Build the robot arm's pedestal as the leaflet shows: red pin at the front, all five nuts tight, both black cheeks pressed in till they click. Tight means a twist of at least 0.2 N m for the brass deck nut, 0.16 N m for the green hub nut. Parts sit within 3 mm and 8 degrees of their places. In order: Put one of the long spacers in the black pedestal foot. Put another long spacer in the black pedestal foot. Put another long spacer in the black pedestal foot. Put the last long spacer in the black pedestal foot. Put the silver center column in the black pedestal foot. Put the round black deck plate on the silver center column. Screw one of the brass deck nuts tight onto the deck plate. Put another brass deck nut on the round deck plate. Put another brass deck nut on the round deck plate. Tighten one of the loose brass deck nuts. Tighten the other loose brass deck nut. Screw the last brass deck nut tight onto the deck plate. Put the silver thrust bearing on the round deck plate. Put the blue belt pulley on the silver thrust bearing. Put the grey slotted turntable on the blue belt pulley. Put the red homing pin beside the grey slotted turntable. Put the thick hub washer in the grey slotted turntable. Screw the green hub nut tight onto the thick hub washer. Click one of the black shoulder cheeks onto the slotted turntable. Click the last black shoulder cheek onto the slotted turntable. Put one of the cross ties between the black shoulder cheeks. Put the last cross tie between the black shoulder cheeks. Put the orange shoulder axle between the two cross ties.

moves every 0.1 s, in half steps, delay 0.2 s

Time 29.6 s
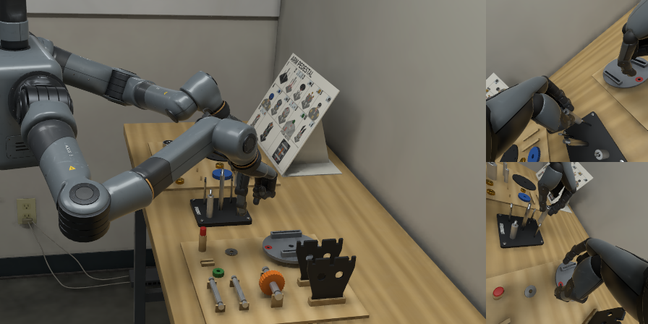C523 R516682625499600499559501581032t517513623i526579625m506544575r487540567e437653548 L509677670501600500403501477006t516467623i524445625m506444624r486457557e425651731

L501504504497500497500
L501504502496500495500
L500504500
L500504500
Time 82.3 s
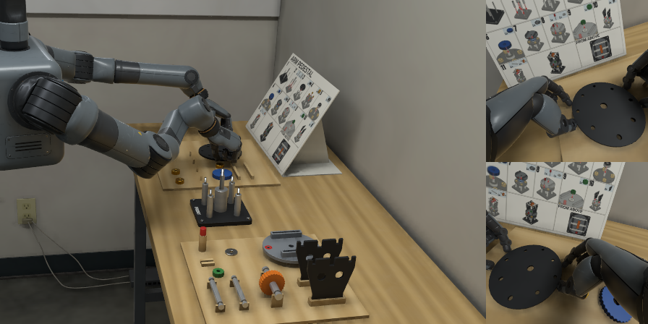C523 R500710758494592538600505504015t517525624i525569625m506544575r487540567e453666651 L493708796505592461405493471015t517475623i525432625m506456575r487460567e386651773

Rt500499500
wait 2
R499502506502502499500i500499499 L502504493499496498500
R498502507500504500500 L501504492499494498500
R496502508500502500500 L501504492498496501500
R496502508t502501500e505490503 L502506490498498501500t502501500
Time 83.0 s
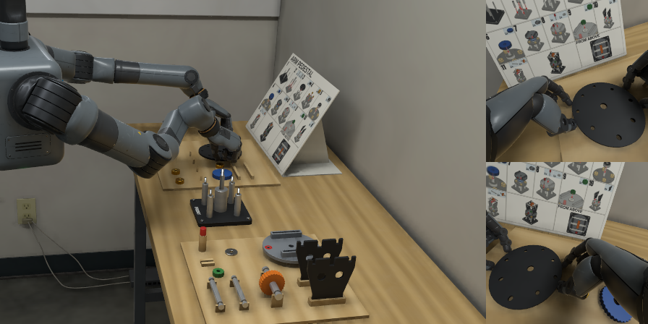C523 R500710758495592539600504502016t516524623i525569625m506544575r487540567e453666651 L493708796507592461405494469015t515475624i526431625m506456575r487460567e385651773

Rt502507499i499493499m500500498r500500499 Lt503501500
Rt503514497i499486497m500500497r500500497 Li500501500
Rt503521495i498480494 Lt504501500i500502499
R496502508t504517496i499483495m500500497r500500497
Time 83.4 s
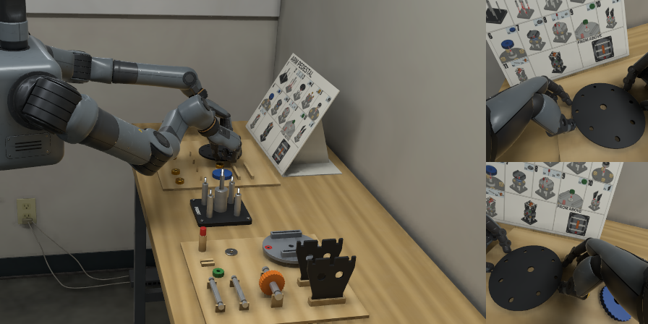C523 R500710758495592538600505501016t515524623i526569625m506544574r487540566e454665651 L493708796507592462406493467015t515475624i526430625m506456575r487460567e384651773

Rt503507498i500492497m500500497r500500497 Lt506501500
Rt501495502i500502501m500500497
Rt499482505i501514504m500500504r500500504 Lt508499500
Rt499479505i501515504 Li500500501
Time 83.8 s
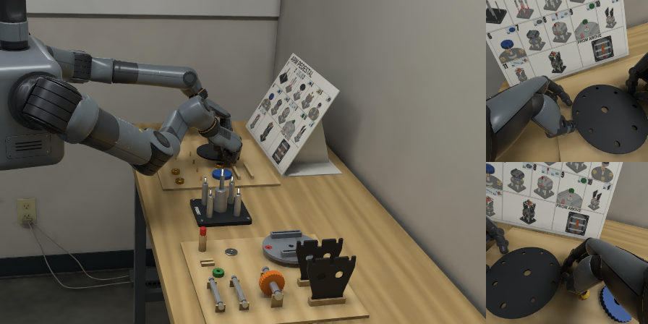C523 R501710758495592538600505501000t518541619i524557622m506544570r487540562e454665651 L493708796506592462406493468016t513477623i525432624m506456575r487460567e385651773

Rt501478504 Lt509498501
Rt504480503i500502500 L505504491t509498501
Rt506484502i500497499 Lt510498501
Rt508487501
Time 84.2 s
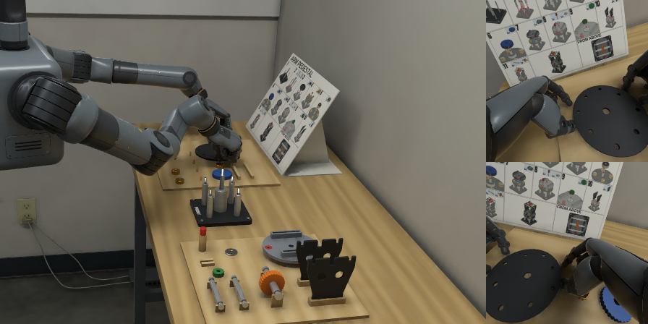C523 R501710758495592538600504502014t512527623i526572626m506544575r487540566e454665651 L493708796506592462406493468016t514477623i525432625m506456575r487460567e385651773

Rt509490501 Lt510498500
Rt511493501 Lt510499500
Rt512496501 Lt510500500
Rt513499501 Lt510503501i500499500
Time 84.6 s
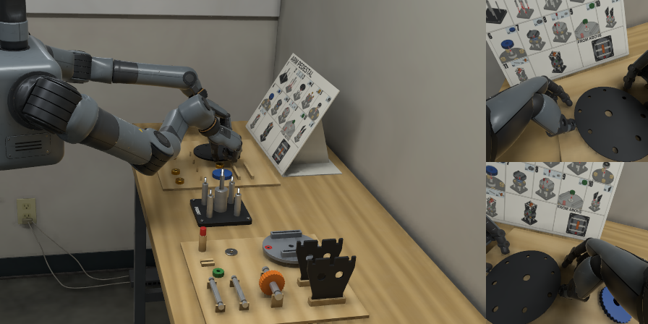C523 R501710758495592538600504502022t511518623i525568625m506544575r487540567e454665651 L493708796506592462406493468012t515473623i525433625m506456575r487460567e385651773

Rt513500501 Lt510504501
Rt513502501 Lt510506501i500498499
Rt514503501 Lt511506501
Rt514505501 Lt511507502
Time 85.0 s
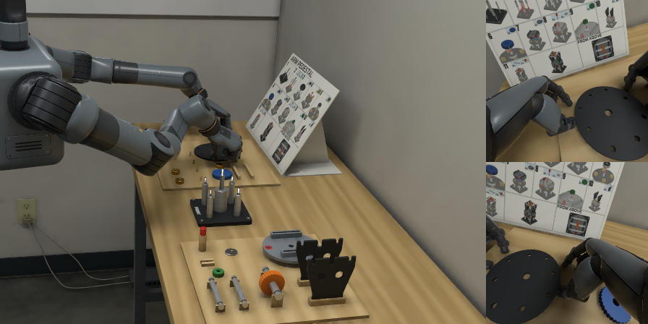C523 R501710757495593538600505503023t513517623i525568625m506544575r487540567e454665651 L493708796507592462406493468010t516471623i525433625m506456575r487460567e385651773

Rt515506501 Lt511507502
Rt515507500 Li500501501
Rt516508500 Lt511506501
Rt516508499 Lt512506501
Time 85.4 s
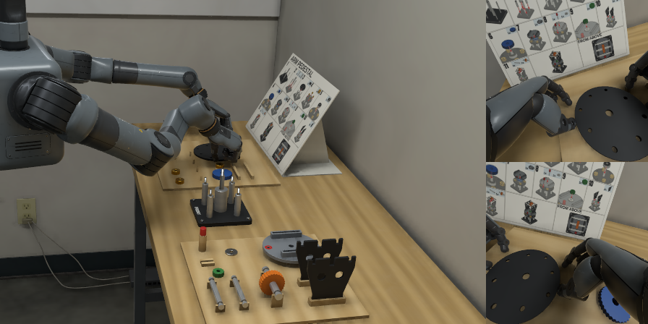C523 R501710757495593537600505503021t514519624i525568625m506544575r487540567e454665651 L493708797507592462406493468014t516474624i526431624m506456575r487460567e385651773

Rt516508499
Rt515507499
hold
hold
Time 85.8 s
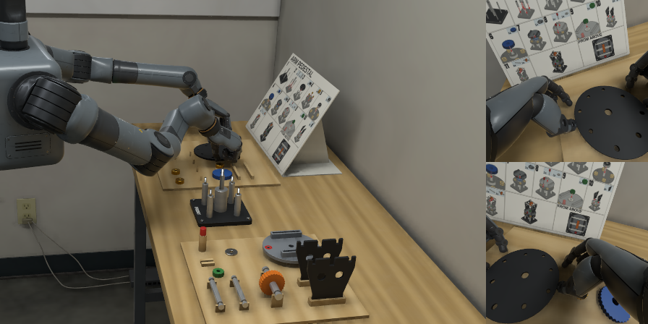C523 R501710757495593537600505503013t517527623i525568625m506544575r487540567e454665651 L493708797506592462405493468016t515477624i525432625m506456575r487460567e385651773

Rt511495502 Lt514500500
Rt509491502i500501501
Rt508487503 Lt514497500
Rt508485503i500502501 Lt514495500
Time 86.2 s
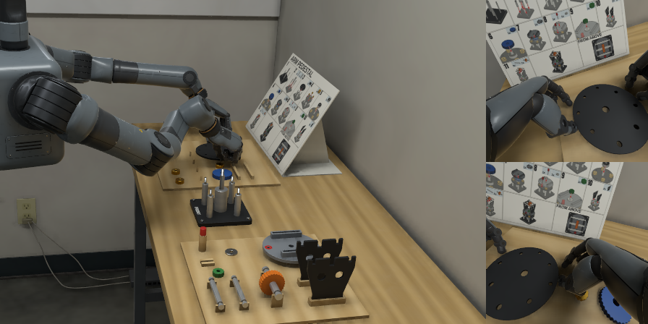C523 R501710757496593538600504502004t520536622i525567624m506544575r487540567e454665651 L493708797506592462405493468020t515481624i525432625m506456575r487460567e385651773

Rt508484503 Lt515494499
Rt508484502 Lt515493499
Rt508484501i500503500 Lt515492499
Rt507484501 Lt515493499i500500499
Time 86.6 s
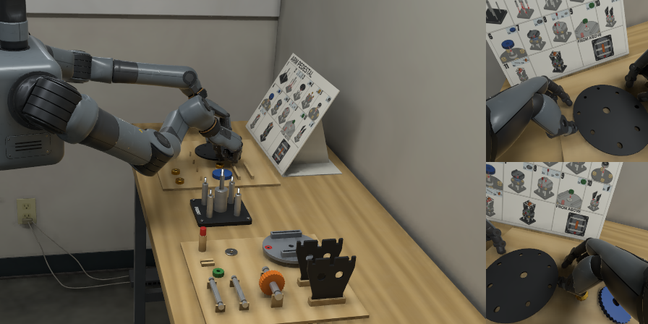C523 R501710757496593538600504502008t519531623i525567625m506544575r487540567e454665651 L492708797506592462405493469019t515480624i525432625m506456575r487460567e385651773

Rt508485501 Lt514494499i500499499
hold
Rt504499501i500497500 Lt513501500i500499500
Rt502513499i499490498m500500498r500500498 Lt512505501
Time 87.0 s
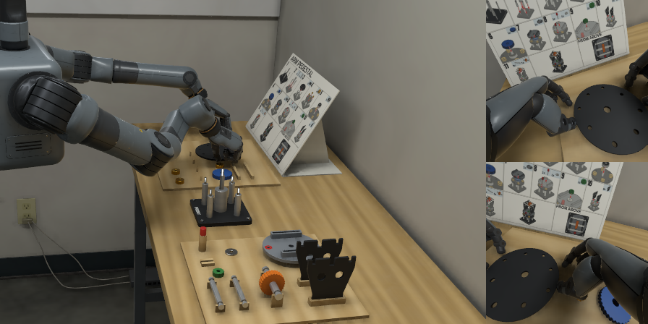C523 R501710757495593537600504502020t516521623i526570625m506544575r487540567e454665651 L493709797506592462405493468009t518470622i525432624m506456575r487460567e385651773

Rt503526495i498480494m500500497r500500497 Lt511508502i500500501
Rt506532491i498476490 Lt510510502
Rt508522495i499486495m500500497r500500497 Lt509510502
R497502505t506501501i500504502m500500497r500500497 L505502493t507508501
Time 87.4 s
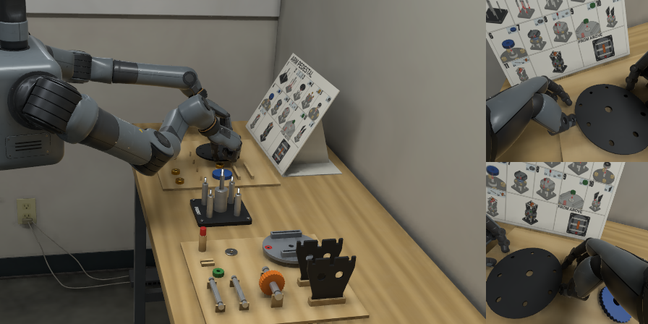C523 R500709758495592538600504503005t510530622i525557622m506544573r487540564e454665651 L493708797507592462406493468010t521470623i525431625m506456575r487460567e384651773

R497496497t505485505i501515506m500500497 L500502500
R499494493t505481505i502518506m500500497r500500497 L499500506
R499494493r500501499 L499496508t503499500
R502490496t502493502i500505502m500500504r500500504 L499490506t500498500
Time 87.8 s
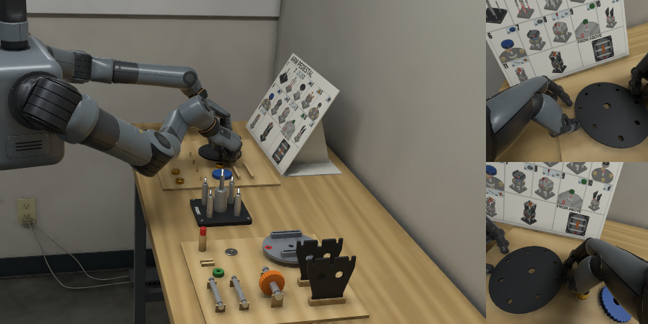C523 R501710757495592538600504502000t513542619i524553621m506544570r487540561e454665650 L493708797507592461405493468019t523480624i525432625m506456575r487460567e385651773

R502482496t500496501i500503501m500500506r500500506 L498484504t494497500
R499472498m500500506 L498476501t492497500
R497480500t500498500r500500503 L499482498t492497500
hold
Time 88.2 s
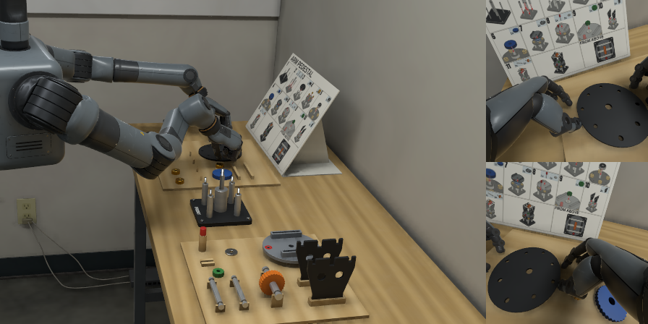C523 R501707756495592539600505502013t517526624i525567625m506544573r487540565e455665649 L493706798507592461406493468017t523478624i525432625m506456575r487460567e384650774

R500500500m500500501
hold
Lt503499500i500497500
Lt526487498i502478500m500498514r500501505
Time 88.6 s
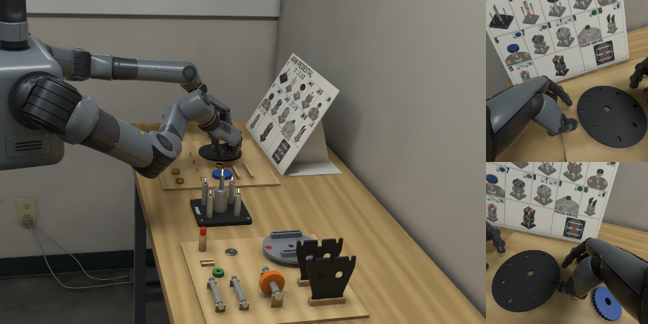C523 R501705756495592539600505502015t517524623i525568625m506544575r487540567e456665649 L493705798507592461406493468015t517475624i525432625m506456575r487460567e384649774

Lt547468486i504455494m500475542r500495527
Lt549449470i507436477m500425546r497458551
Lt525440457i505450476m500395513r492406533
Lt496448461i504469477m500413486r491402504
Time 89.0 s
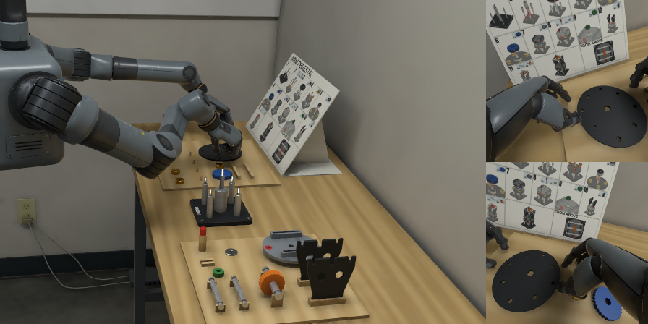C523 R500705756495592539600505502015t517525623i525568625m506544575r487540567e456665649 L492705798507592461406493468017t552458619i528401624m506448604r487460583e384649774

hold
Lt492490493i500498498m500494494r499486491
Lt496502505i499507507m500523515
Lt494511513i498517515m500578518r505550519
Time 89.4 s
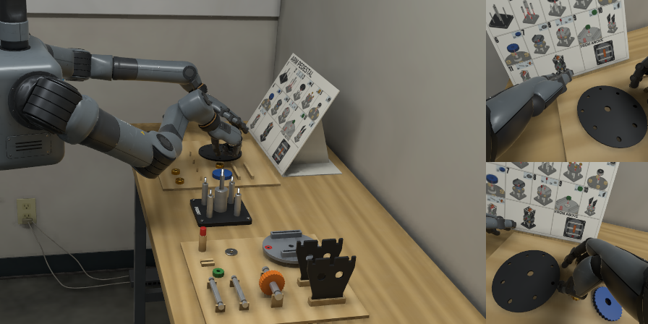C523 R501705756495592539600505502015t517525623i525568625m506544575r487540567e456665649 L493705798507592461406493468029t562399575i533359599m506349604r479360602e384649774

Lt485517517i498520515m500604480r508591494
Lt477518514i498521514m500583445r507591458
Lt482513507i498515508m500538443r504554442
Lt489508503i499510505r500514457
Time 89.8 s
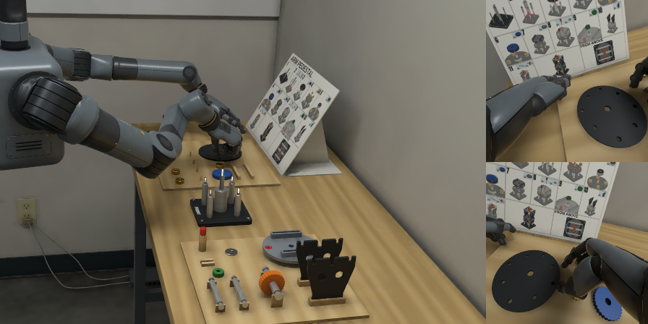C523 R501705756495592539600505502015t517525623i525568625m506544575r487540567e456665649 L492705798507592461406493468000t552411590i531377614m506442611r485431615e384649774

Lt496504502m500500491
Lt497502501r500500494
Rt503501500i500503500 Lt498501501
Rt526513499i502521500m500501514r500499505 Lt499501499
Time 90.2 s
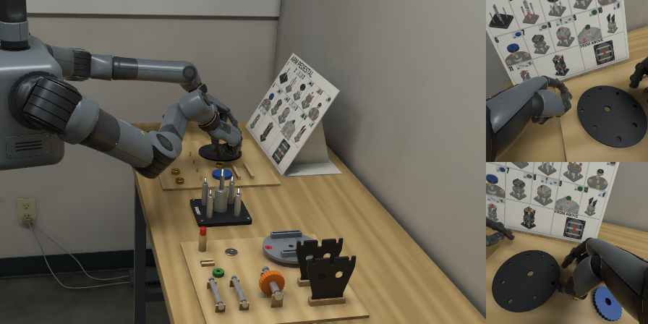C523 R500705756495592539600505502015t517525623i525568625m506544575r487540567e456665649 L492705798507592461406493468000t537422595i530389620m506460565r487463561e384649774

Rt546532487i504543494m500525542r500505527
Rt549551471i506562478m500576545r497542551 Lt500500499
Rt526560457i506555471m500605512r492593533
Rt497552461i504532478m500586486r491597504
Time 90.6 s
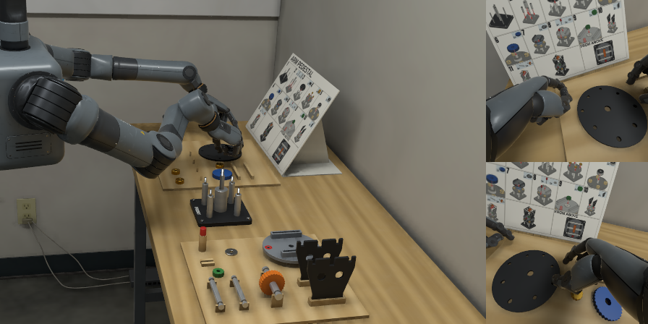C523 R500705756495592539600505502017t552542619i528598624m506552604r487540583e456665649 L492705798507592461406493468000t535423594i530390620m506460565r487463559e384649774

Rt484533476m500543477r493569480
Rt491511493i500500501m500507495r497528487
Rt495498505i499494506m500482512r500498502
Rt494489513i498482515m500425519r505451519
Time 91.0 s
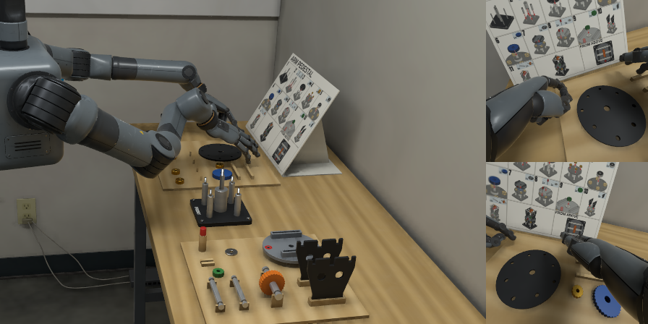C523 R500705756496592539600504501029t562601576i533640599m506651604r479639602e456665649 L492704798507592461406493468000t535423594i530390620m506460565r487463559e384649774

Rt485483516i498481515m500396483r508410495
Rt478481514i497478514m500414449r507410458
Rt483487507i498485508m500458446r505432444
Rt490493502i499490505r504440439
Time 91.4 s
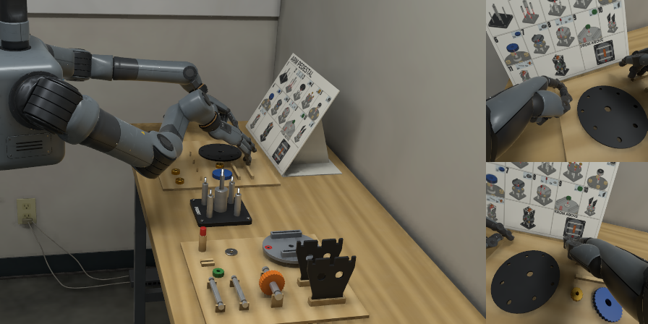C523 R503705756496592539600503502000t551589589i531623614m506560612r482602619e456665648 L493705798507592461406493468000t535423594i530390620m506460565r487463559e384649774

R466500502t495496501m500499493r503447434 L489492499
R461498503i500498501m500501494r503450432 L484490500
R460492504t498499499r503450430 L486484499
R461480503 L490474498
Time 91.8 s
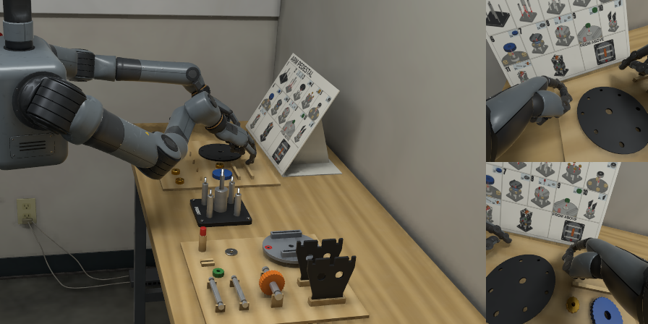C523 R506705755497592538600502504000t537579594i530611620m506539569r483592616e457665648 L495706798506592461406492468000t535423594i530390620m506460565r487463559e385649774

R461470503t499500500m500500499 L492468496
R463464505 L490470498
R463462502t500499501r503457434 L488474494
R494482492r500499493 L493482495
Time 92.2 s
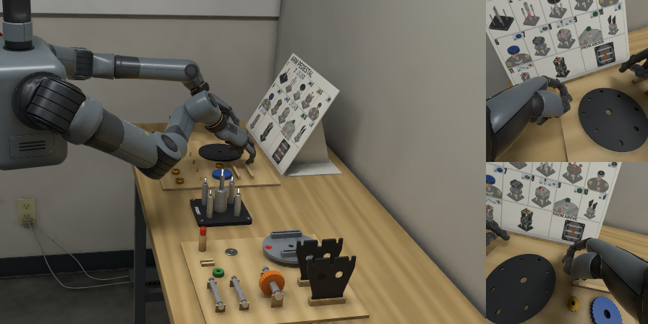C523 R503703757494592539600505505000t535578594i530610621m506541564r487547591e456665648 L494702798506592461406492468000t535423594i530390620m506460565r487463559e383648775

R507498497r500497508 L509496495
R515506496r500498509 L514506499
L507504497
hold
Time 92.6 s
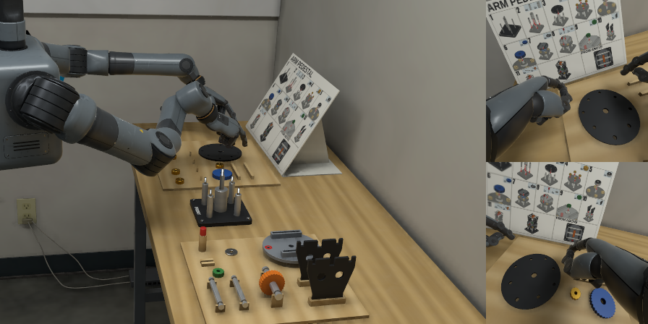C523 R500700756495592539600504503000t535577594i530610621m506541565r487538556e457664648 L492699798507592461406493467000t535423594i530390620m506460565r487463559e383647775

R494496499 L494496499
R497498503 L494498502
hold
R500502503 L500502503
